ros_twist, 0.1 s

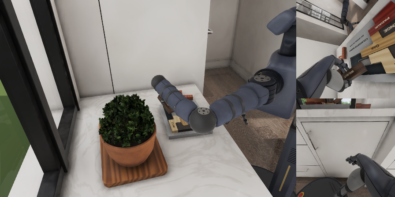R 235 -74 712, -33 49 -81, 83 56 -1, 96, tips 15 -12 123, 21 106 124, 4 106 125, -13 107 122, -28 104 102. L 501 318 980, 47 -9 -88, 24 97 3, 24, tips 15 -27 124, 24 -66 125, 7 -66 125, -10 -43 56, -22 -42 51. Base. Camera -142 1123 1649, 59 -61 -53, -74 -66 -6

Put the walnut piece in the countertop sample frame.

right_twist: {linear: {x: 0.000, y: 0.000, z: 0.000}, angular: {x: 0.00, y: 0.00, z: 0.00}}
right_gripper: {position: 0.096}
right_thumb: {thumb_x: 0.000, thumb_y: 0.000, thumb_z: 0.000}
right_index: {index_x: 0.000, index_y: 0.000, index_z: 0.000}
right_middle: {middle_x: 0.000, middle_y: 0.000, middle_z: 0.000}
right_ring: {ring_x: 0.000, ring_y: 0.000, ring_z: 0.000}
right_little: {little_x: 0.000, little_y: 0.000, little_z: 0.000}
left_twist: {linear: {x: -0.063, y: 0.036, z: -0.008}, angular: {x: 0.40, y: 1.01, z: -0.96}}
left_gripper: {position: 0.008}
left_thumb: {thumb_x: 0.000, thumb_y: 0.000, thumb_z: 0.000}
left_index: {index_x: 0.000, index_y: 0.000, index_z: 0.000}
left_middle: {middle_x: 0.000, middle_y: 0.000, middle_z: 0.000}
left_ring: {ring_x: 0.000, ring_y: 0.000, ring_z: 0.000}
left_little: {little_x: 0.000, little_y: 0.000, little_z: 0.000}
cmd_vel: {linear: {x: 0.000, y: 0.000}, angular: {z: 0.00}}
